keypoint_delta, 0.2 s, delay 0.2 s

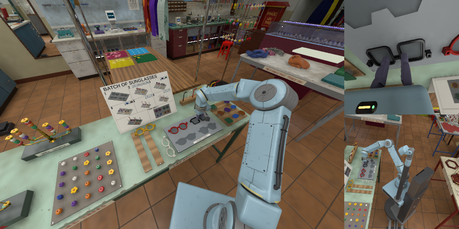R 181 587 537, 0 100 1, -88 1 -48, 27. Base. Head 15 46. Camera 613, 0 72 70, 100 0 0

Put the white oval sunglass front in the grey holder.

R453481457505501484495501515 B500500500 E499500
